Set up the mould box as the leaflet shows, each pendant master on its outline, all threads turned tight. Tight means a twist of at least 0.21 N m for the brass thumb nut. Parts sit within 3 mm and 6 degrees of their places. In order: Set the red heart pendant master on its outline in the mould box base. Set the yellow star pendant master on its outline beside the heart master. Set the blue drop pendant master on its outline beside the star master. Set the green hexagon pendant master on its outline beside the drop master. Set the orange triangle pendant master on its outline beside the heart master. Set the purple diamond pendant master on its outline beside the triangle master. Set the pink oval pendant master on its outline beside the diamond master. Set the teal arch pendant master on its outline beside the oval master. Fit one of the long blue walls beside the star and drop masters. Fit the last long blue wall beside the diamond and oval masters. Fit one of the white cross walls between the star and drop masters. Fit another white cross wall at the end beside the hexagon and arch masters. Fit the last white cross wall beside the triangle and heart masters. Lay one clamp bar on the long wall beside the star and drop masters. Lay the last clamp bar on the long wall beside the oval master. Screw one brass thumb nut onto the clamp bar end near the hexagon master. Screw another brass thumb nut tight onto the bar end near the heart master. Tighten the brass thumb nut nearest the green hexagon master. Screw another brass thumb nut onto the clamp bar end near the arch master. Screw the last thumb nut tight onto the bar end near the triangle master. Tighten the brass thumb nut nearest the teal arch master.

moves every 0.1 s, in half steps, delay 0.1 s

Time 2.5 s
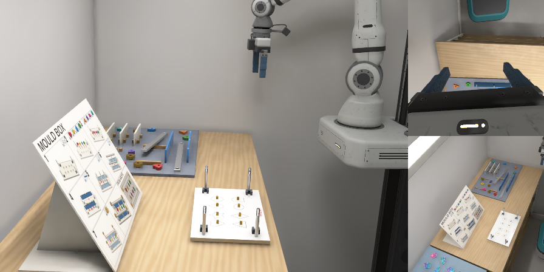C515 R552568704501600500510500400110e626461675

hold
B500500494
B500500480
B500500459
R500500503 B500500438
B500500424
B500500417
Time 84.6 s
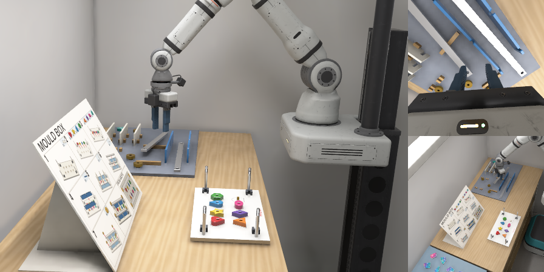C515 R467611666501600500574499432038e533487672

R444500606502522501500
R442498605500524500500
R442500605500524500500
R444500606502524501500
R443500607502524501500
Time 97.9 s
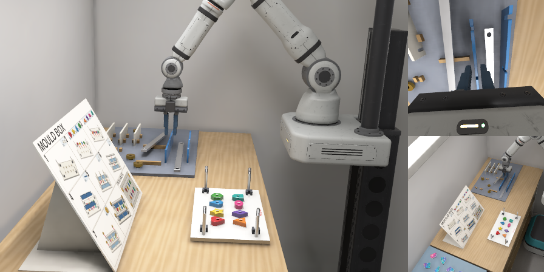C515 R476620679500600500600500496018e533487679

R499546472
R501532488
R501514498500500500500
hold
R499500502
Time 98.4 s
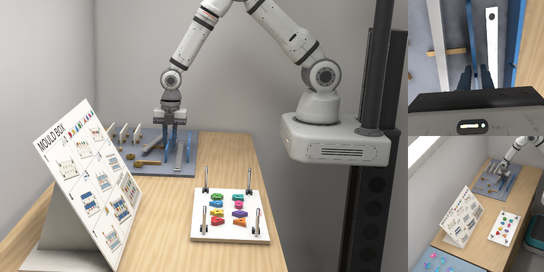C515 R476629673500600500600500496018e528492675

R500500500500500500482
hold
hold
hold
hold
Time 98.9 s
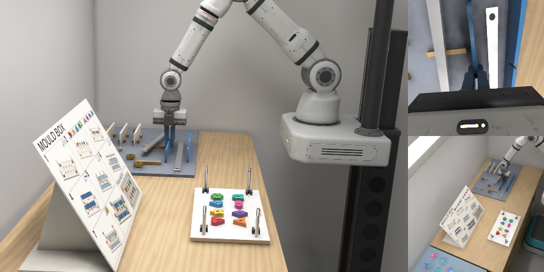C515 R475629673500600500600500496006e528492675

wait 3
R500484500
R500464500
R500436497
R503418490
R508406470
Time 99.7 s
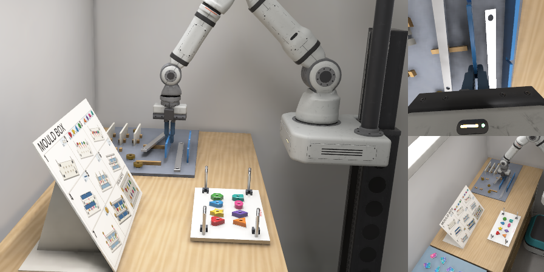C515 R475620673500600500600500496006e534486675

R513412447
R519442419
R523476397
R526498387
R523500384
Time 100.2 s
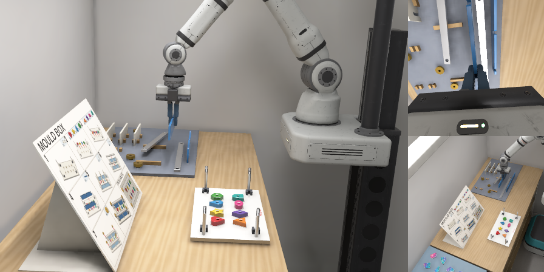C515 R480606655500600501600500496006e544480666

R525500385
R525500385
R526500384498498499500
R528500385
R528500385
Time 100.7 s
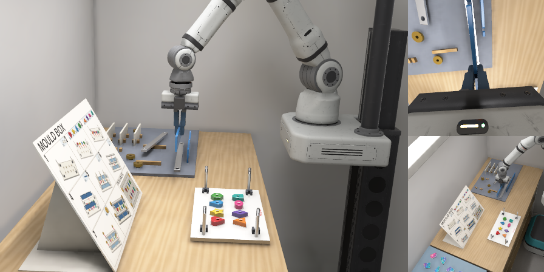C515 R486606630500600501600500496006e546480655

R526500387
R525498385
R526498387
R526500384
R526500384499498502500
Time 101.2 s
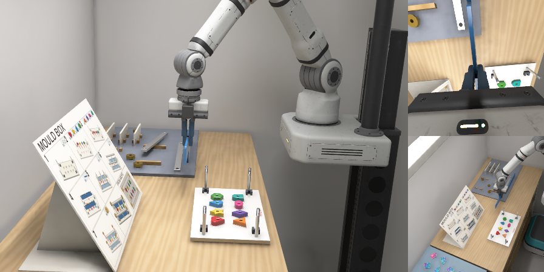C515 R493606598500600501600500496006e549485638

R525500385
R526498387
R526498387500500503500
R526500387500500507500
R525508388499500512500
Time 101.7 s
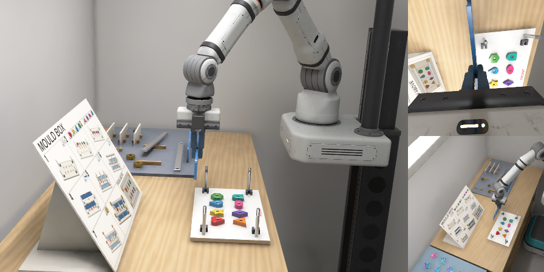C515 R500606570499600501600501497006e552493623

R525522398499500514500
R519556429499500517500
R511582463501500518500
R503578490501500516500
R501554498499500512500
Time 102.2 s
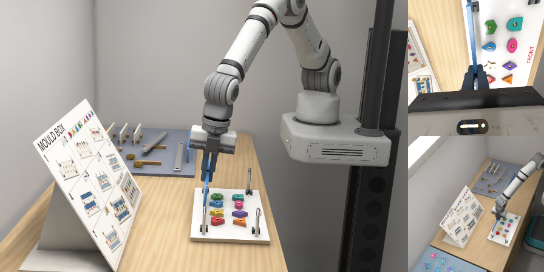C515 R505616552487599501599513497006e555501612

R502524501
R502508501499498504500
hold
hold
hold
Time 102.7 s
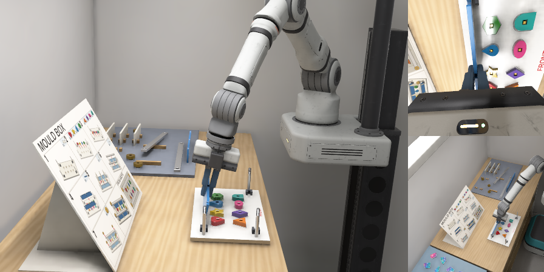C515 R505623551481598501598519498006e555504610

R500502503500502500500
R500506503
R500508503
R499510502
R500508500
R500508500
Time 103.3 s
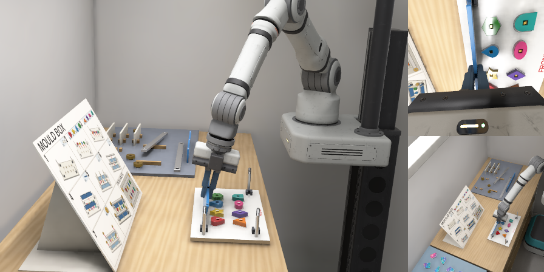C515 R505625552481598501598519497006e555505609

R500504497
R501504496
R504504495
R507504498
R506506499501500496500
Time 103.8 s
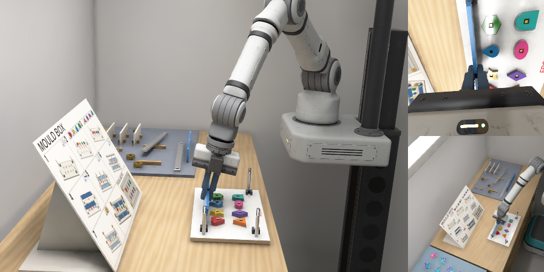C515 R505626551480598501598520497006e555505609

R503506500500500490500
R497510500500500480500
R496510502499500474500
R496512502498500476500
R497510500498500483500
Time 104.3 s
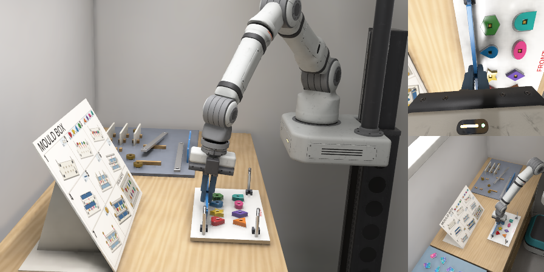C515 R505628552494600502600506497006e550510609

R498504499499500492500
hold
hold
R499502502500500500500
hold
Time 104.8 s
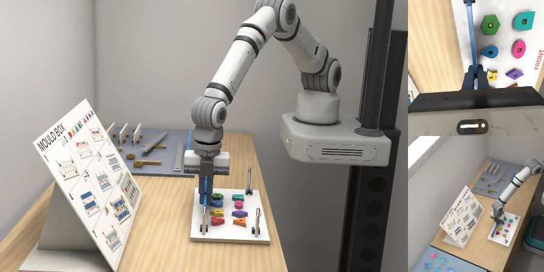C515 R505629551500600501600500497006e549511609

hold
R500502500500500500510
R500502500500500500508
hold
hold
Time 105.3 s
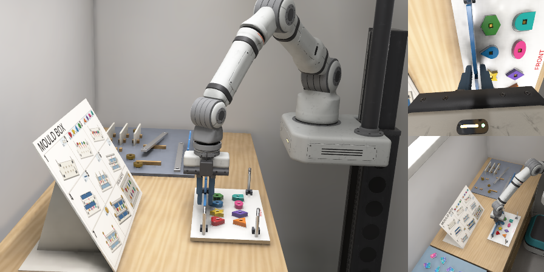C515 R504629551500600501600500497014e548511609

hold
hold
R500484500
R500464503
R500434507
R500418520500500500504
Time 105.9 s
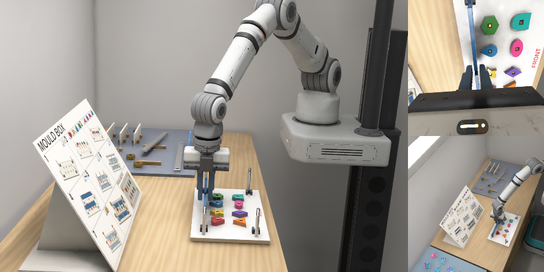C515 R504623552500600501600500497014e550507611

R496426555
R493450591
R490476615
R490490621
R492498622
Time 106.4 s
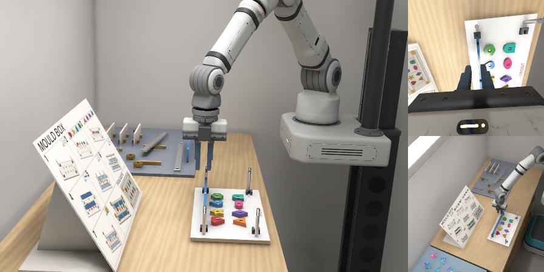C515 R502611573500600500600500497018e551492625

R492500622
R492500622
R490500621
R490500621
R490500621
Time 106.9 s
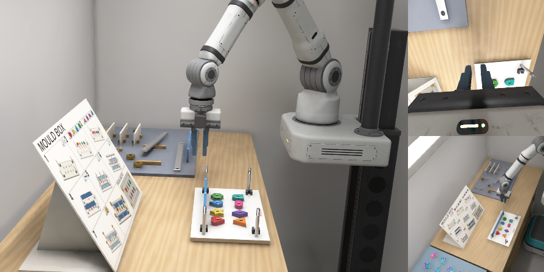C515 R500611600500600500600500497018e551484638

R490498621
R492498622
R492500622
R490500621
R490500621
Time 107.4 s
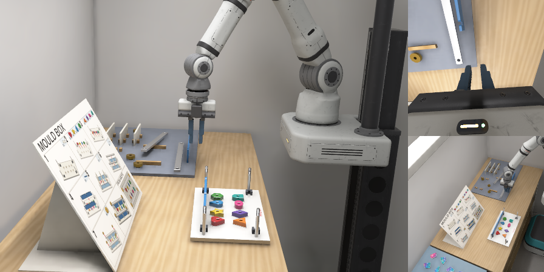C515 R497611634500600500600500497018e549478656

R490500621
R490500621
R490500621
R490500621
R490504621
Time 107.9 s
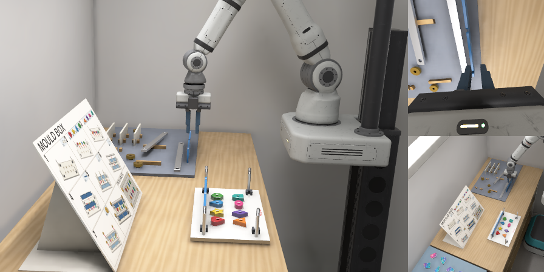C515 R495611661501600500600499497018e548476668

R491518617502498501500
R491530604
R494538571
R496538535
R497526510
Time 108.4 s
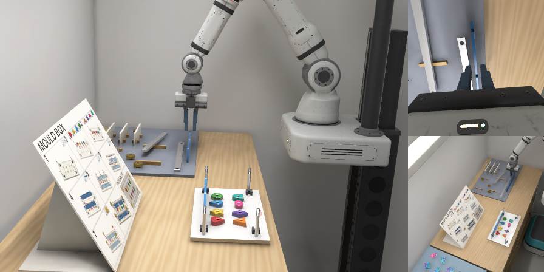C515 R493617685500600500600500498018e544479681

R499510502
hold
hold
hold
R500502480
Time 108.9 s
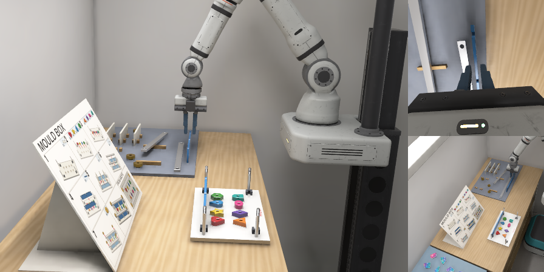C515 R493619685500600500600500498018e541481682

R499508462
R498528450
R498546456
R499546472
R501532488
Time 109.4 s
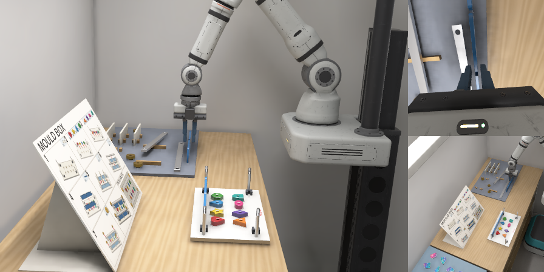C515 R492627676500600500600500498018e536485677

R501514498
hold
hold
R500500500500500500482
hold
hold
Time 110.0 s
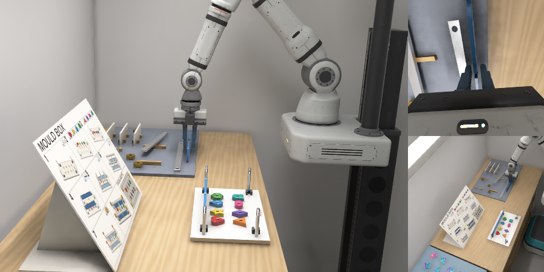C515 R492629676500600500600500498014e534486677

hold
hold
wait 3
R500484500
R500464500
R501438498
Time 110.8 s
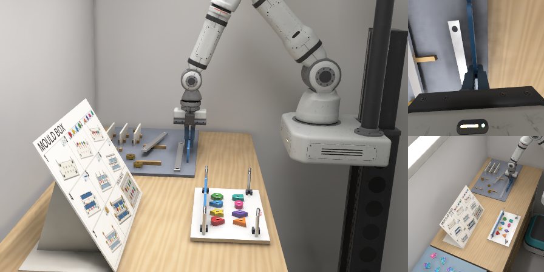C515 R492627676500600500600500498006e536484677

R503418492
R507404478
R513404460
R522432431
R529466409
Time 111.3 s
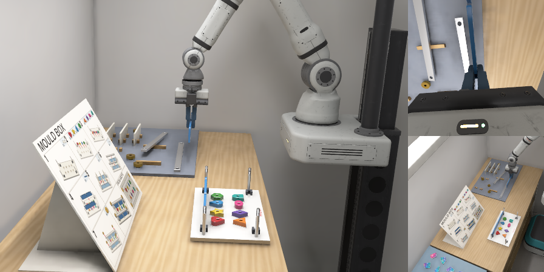C515 R494606670500600501600500498006e553473674

R534490393
R535498388
R537500390498500499500
R537500390
R535500388
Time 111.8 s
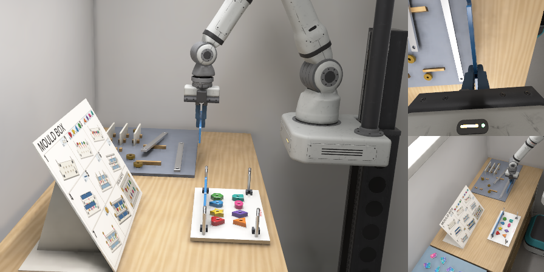C515 R502604647500600501600500498006e557472664

R535500388
R535500388
R535502388
R535502388
R535500388
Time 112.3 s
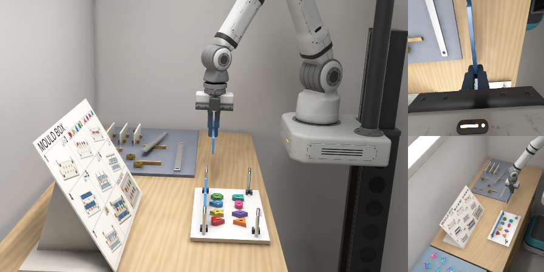C515 R512604617500600501600500498006e562473649

R535500388
R535500388498502499500
R535500388
R535500388
R537500390
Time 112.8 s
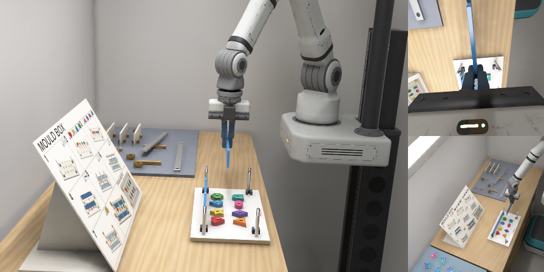C515 R521604589500600501600500497006e564478635

R537500390
R536500391499500504500
R536502391500500507500
R533516397499500512500
R531538408499500514500
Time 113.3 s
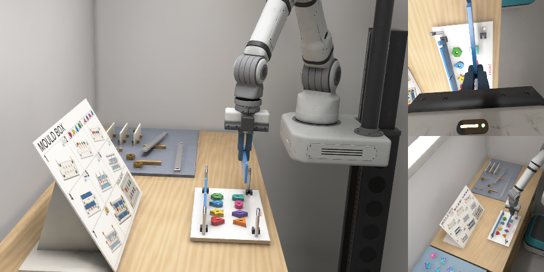C515 R530604565498600501600502497006e568483624

R522568439499500517500
R513586467501500518500
R504578491501500516500
R503554500500500513500
R500524503
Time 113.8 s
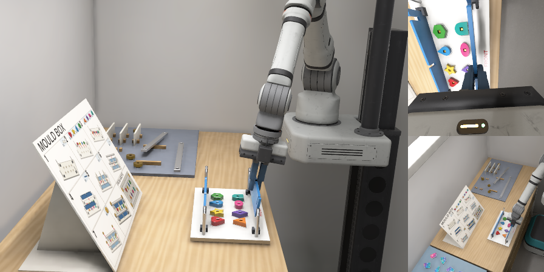C515 R535620551484599502599516497006e571495609

hold
hold
hold
hold
R500502500
R500506500
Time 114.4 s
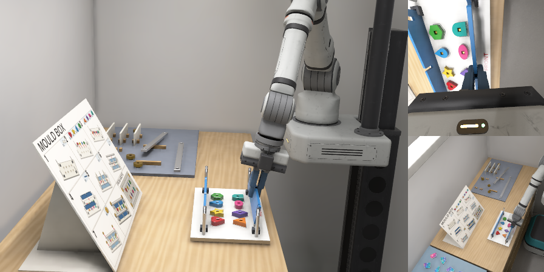C515 R535623551481598501598519497006e571496608

R500510500
R500510500
R500508500
R500506500
R500504497
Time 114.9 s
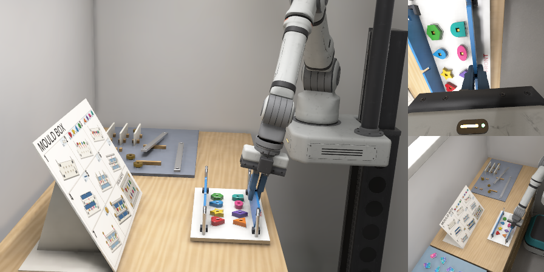C515 R535625551481598502598519497006e570497607

R501504496
R504504495
R507504498
R504506498500498497500
R503508500500498490500
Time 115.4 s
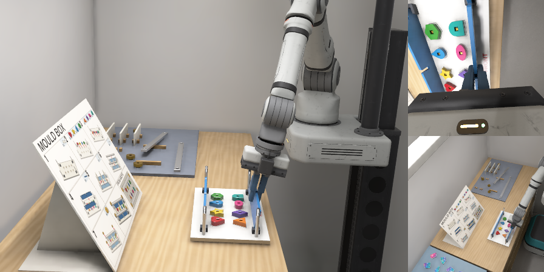C515 R535626551481598501598519497006e571498607

R497510500499500482500
R497510500499500474500
R497510500498500476500
R497510500499500482500
hold
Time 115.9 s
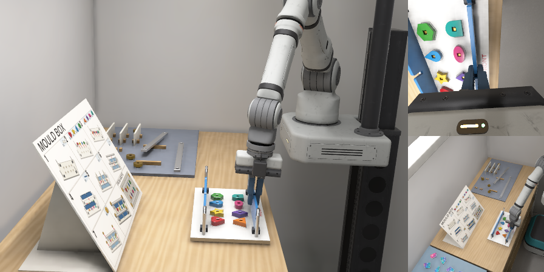C515 R535628551497600501600503497006e565501607

R500502500500500497500
hold
hold
R500502500500500500510
R500502500500500500508
hold
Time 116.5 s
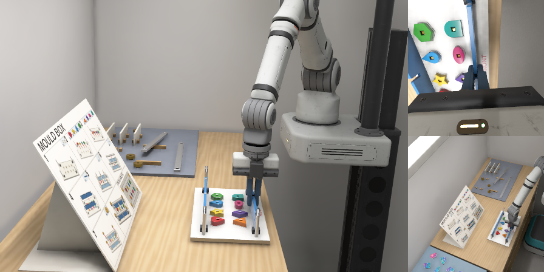C515 R535629551500600501600500497013e564501607

hold
hold
hold
R500484500
R499464502
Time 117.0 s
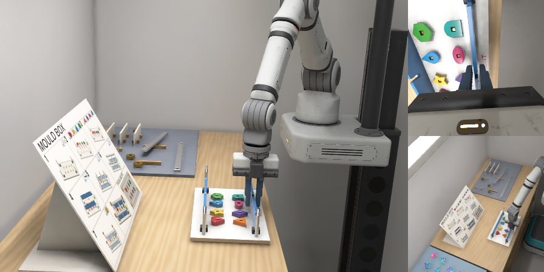C515 R535629551500600501600500497014e564501607

R496436505
R491420516500500500504
R475428546
R455450579
R443476600
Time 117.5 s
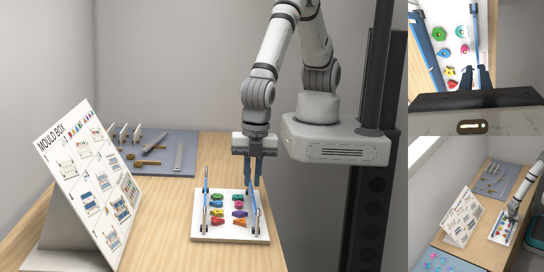C515 R531613557500600501600500497018e565490617

R441490603
R442498605
R441500603
R440500605
R440500605
